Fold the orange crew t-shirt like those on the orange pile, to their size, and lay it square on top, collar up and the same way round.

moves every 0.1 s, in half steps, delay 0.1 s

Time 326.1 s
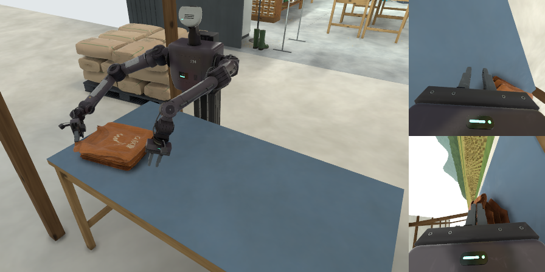C535 R321723562528520406494598519002e357671676 L433718507466594494408466483025e512632561

R505496517496500499500
R507498515
R505498511
R504498507498502501500
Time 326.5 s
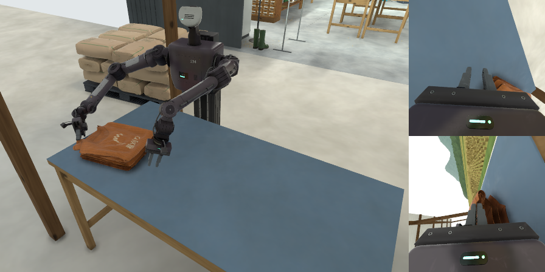C535 R323722565528518406495598517002e356671680 L433718507466594494408466483025e512632561

R504498505
hold
hold
hold
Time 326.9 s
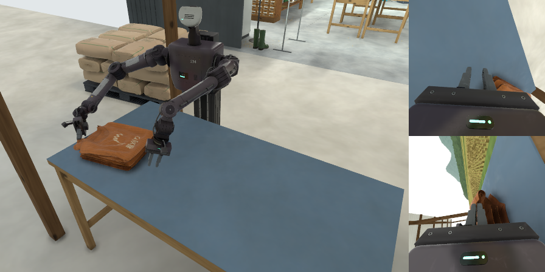C535 R323722566527517405495599516002e356670682 L433718507466594494408466483025e512632561

R503500503500498500500
R504500507500496500500
R505500511500494500500
R509498514500492500500
R509498516500490500500
